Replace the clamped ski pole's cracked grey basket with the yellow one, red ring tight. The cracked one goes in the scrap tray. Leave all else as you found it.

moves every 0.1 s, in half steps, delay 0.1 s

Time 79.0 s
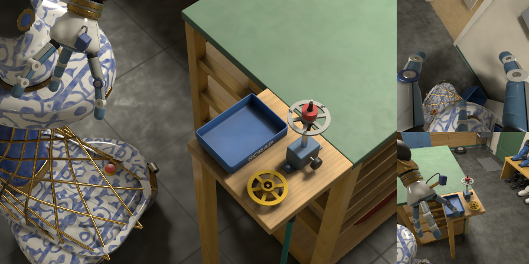C556 R426713415463566435409486539142t500418647i571541647m429541647e439684535

hold
B504500500
B513500500
B523500500
B530500501
B531500501
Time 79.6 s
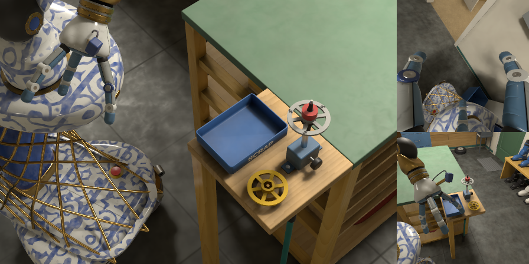C556 R432713411463566435409487538142t500418647i571541647m429541647e443684533

B525500500
B515500500
hold
hold
hold
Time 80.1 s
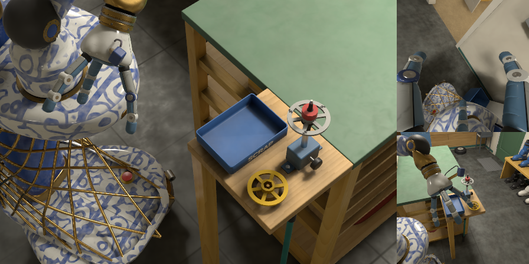C556 R440713407463566435409486538142t500418647i571541647m429541647e453684528

hold
hold
hold
R510500503502498496500t500505500i495497500m505497500
R522502505505498493500t500511500i491495500m509495500
R540504509508496488500t500511500i490494500m510494500
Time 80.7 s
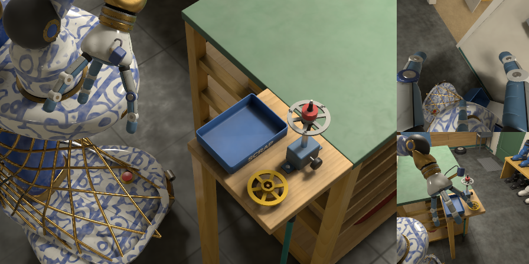C556 R441713407464567435408487538142t500420647i569540647m431540647e452683528

R558508512512492480500t500509499i491495499m509495499
R579510519518490471500t500507500i491495500m509495500
R597512522520488464500t500505500i490494500m510494500
R612514526523484459500t500506500i490494500m510494500
R621516529525482452500t500507500i490494500m510494500
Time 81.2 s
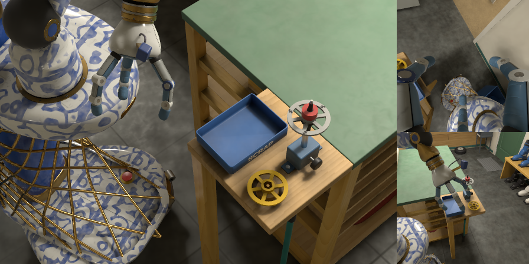C556 R460716411484580442405503530110t500435647i554531647m447531647e448675525

R623518530526480449500t500508500i490494500m510494500
R624518527526480449500t500508500i490494500m510494500
R624520527525480454500t500508500i490494500m510494500
R625520528527482466500t500508500i489494500m511494500e500452436
R628522529528486483500t500509500i489494500m511494500e538476432
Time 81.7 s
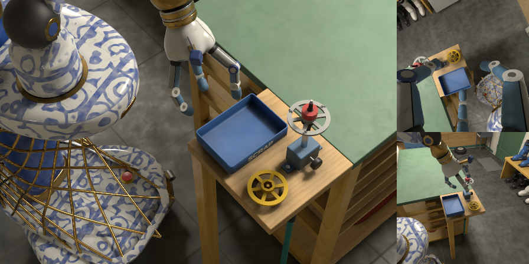C556 R495721419529588463410538519078t500447647i538522647m462522647e440659514

R629522527528488500500t500511500i495497500m505497500e570502431
R624520527526490520500t500512500i496498500m504497500
R613518523525492534500t500512500
R593520518523494538500t500503499i493496498m507496498
R573518511519496536500t500513496i480489492m520489492
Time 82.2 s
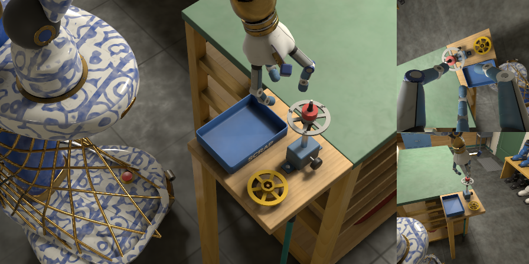C556 R529727426523597488405525519052t500463647i529517647m471516647e462664496

R550512509514496527500t500502500i499499500m501500500
R529510505511498517500t500511498i492495497m508496497
R511504501506500508500t500497502i510506504m490506504
hold
R500500500
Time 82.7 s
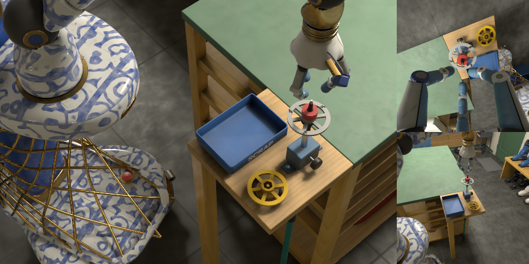C556 R541730429500600499402500519031t500473645i519511644m481511644e477676479

hold
hold
R500506497
R499516493
R501528489
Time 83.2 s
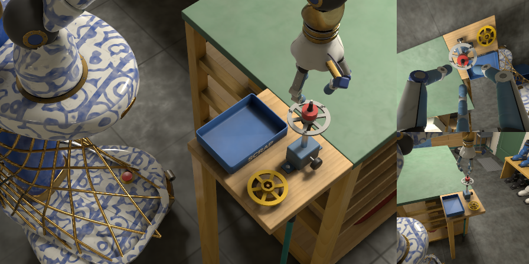C556 R541732428500600500402500519046t500468647i527516647m473515647e477676479

R503536490
R502540493
R501542494
R500540497
R500534500
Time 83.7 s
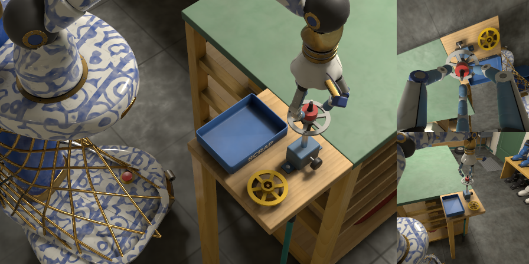C556 R541742426500600500402500519047t500468647i527516647m473515647e479680479

R498524501
R498514501t500503500i497498500m503498500
R500508500t500509500i492495500m508495500
R502502499500502500500t500512500i489494500m511494500
Rt500504499i495497498m505497498
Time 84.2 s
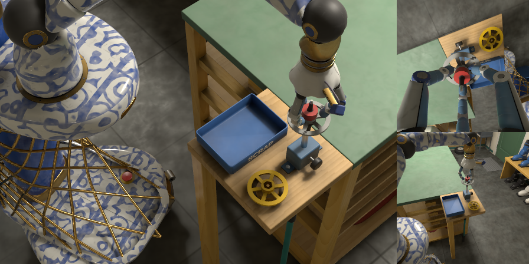C556 R541747426500600500402500519035t500474647i522513647m478513647e480682481

R499500498500498500500t500512494i484490491m517491491
Rt500523488i472484481m528484481
Rt500530482i466480473m535480472
Rt500529483i467481474m534480473
hold
R497496500500494500500m533480474
R497496500500458500500
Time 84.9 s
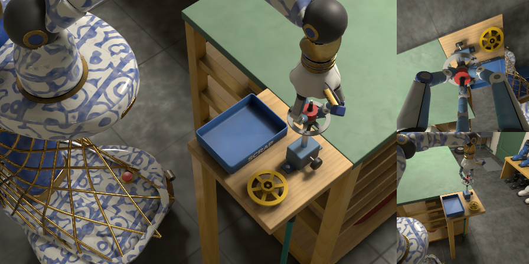C556 R541748426500600500402500518024t500479645i517510645m483510645e480682481

R498496501500418500500
R498496501499400498500e490476487
R498496501499396498500
R498496501500396500500
R498496501500396500500
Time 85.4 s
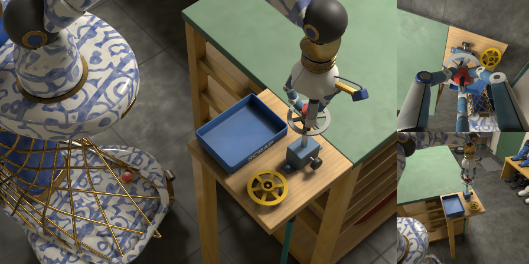C556 R541748426500600500413500450024t500479645i516510645m483509645e478678478

R497496502500396497500
R497496502502398499500i469480475
R497496502500398500500
R497496502499396498500e496492498
R497496502499396498500e499500506
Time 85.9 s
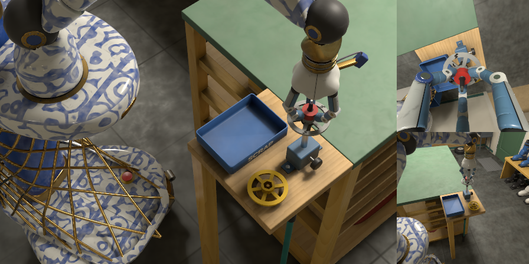C556 R542747426500600500492500400024t500479645i517510645m483509645e477675475

R496496501500396500500
R496496501500396500500e500500500
R496496501500396500500
R496496501500396500500e501500502
R496496501502396499500
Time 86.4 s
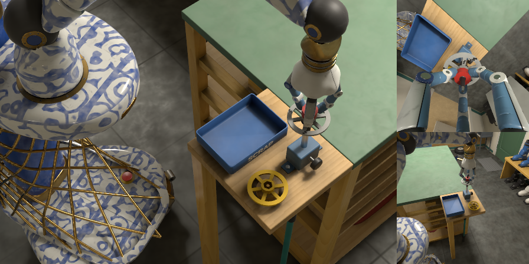C556 R542747426500600499579499438024t500479645i517510645m483510645e476675475

R496496501500398500500e498500501
R494496499500398500500
R496496501500396500500e500500503
R494496499500396500500
R496496501500396500500e500500503
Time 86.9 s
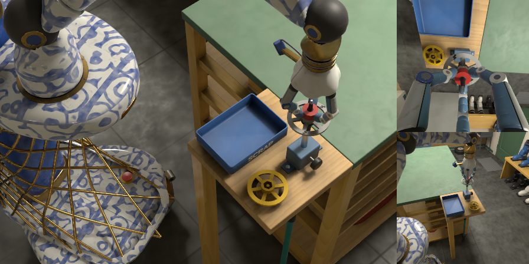C556 R542747426500600500595500531024t500480645i517511645m483510645e477675475

R496496498500396500500
R497496500499396498500e500500503
R496496498499396498500
R497496500500398500500e498502501
R497496500500398500500
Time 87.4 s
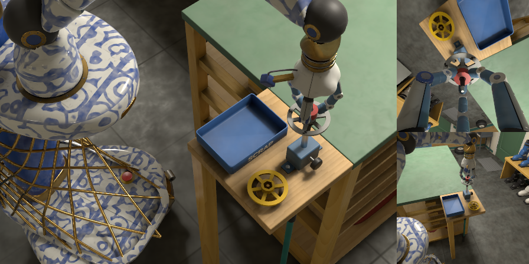C556 R541747426500600500527500596024t500480645i516511645m482510645e476674475

R497496500499396498500
R497496500499404498500t500521489i475483483m527484482
R497494500500442500500t500508497i491494496m510494496
R497496500500484500500t500499500i501500500m500501500
R499496498500514500500i501501500m500501500
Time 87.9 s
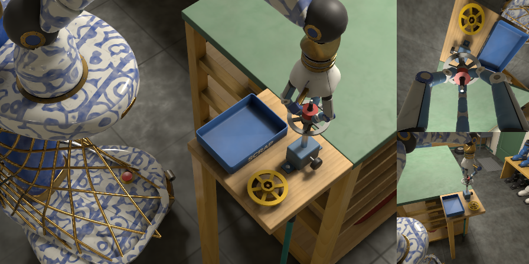C556 R541747426500600500447500585025t500478645i516511645m482510646e475673473

R499498498500536500500t500499499i502501499m500501499
R500500500500566500500t500499499m499500499
R498500501501592502500t500497500i503502500m498500499
R500498500501602502500t500497500m497500499
R500500500501604502500t500499500
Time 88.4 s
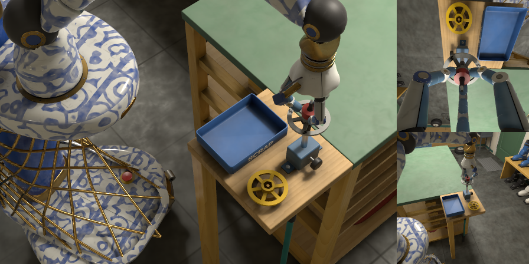C556 R541747426500600500492500600032t500475645i519512645m479512646e476675475

R500500500500604500500m499500500
R500500500501604502500i502501500m499501500
R500500500501604502500t500499501i503501501m498501501
R500500497500604503500t500498501i503501501m498501501
R500500500501604502500t500497501m499501501
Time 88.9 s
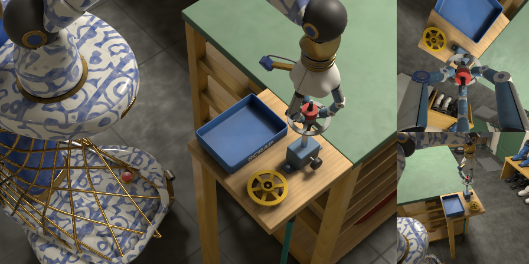C556 R541747426500600500579500561037t500474645i522514646m477513646e479679479

R500500500500604500500
R500500500500604500500i501500500
R500500500501604502500i501500500
R499500498501604502500
R499500498500604500500
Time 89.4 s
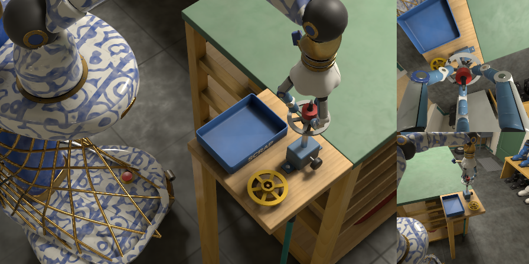C556 R541747426500600500594500466041t500471646i524514646m475514647e481684481

R500500500500604500500m499500500
R500500500501604502500
R500500500501604502500
R500500500500604500500
R500500500500604500500
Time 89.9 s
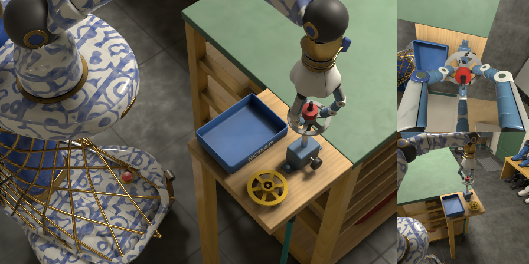C556 R541747426499600500523500403042t500471646i525514646m475514647e482688483

R499500498500604500500
R499500498500604500500
R500500500500600500500t500502500i498499500m503499500e500498500
R500500500501578502500t500508500i493496500m508496500
R500498500500552500500t500504500i498499500m503499500
